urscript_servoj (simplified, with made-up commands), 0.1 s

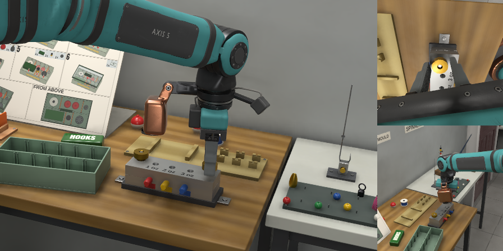R joints 2 1 107 0 71 -130, 657 -24 72, 0 0 -100, -79 -61 0, 38. Camera -188 -631 581, 73 57 -39, 64 -77 6
servoj([0.0411, 0.0257, 1.8759, 0.0027, 1.2365, -2.2738])
rq_move(167)

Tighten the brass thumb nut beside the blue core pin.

servoj([0.0412, 0.0273, 1.8725, 0.0027, 1.2398, -2.4832])
rq_move(195)
